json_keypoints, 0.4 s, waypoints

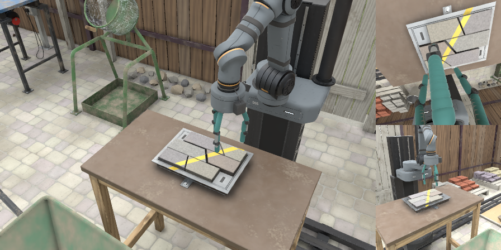R 429 -25 127, 1 1 -100, 48 -87 0, 96. Camera 1208 308 853, -67 -41 -62, -51 86 -2
{"arm": {"points": [428.2, -25.9, 246.9, 401.2, 25.6, 126.9, 457.5, -76.0, 126.9]}}

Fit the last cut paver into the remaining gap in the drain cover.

{"arm": {"points": [399.5, -23.7, 295.6, 371.9, 27.7, 175.7, 428.2, -73.9, 175.4]}}
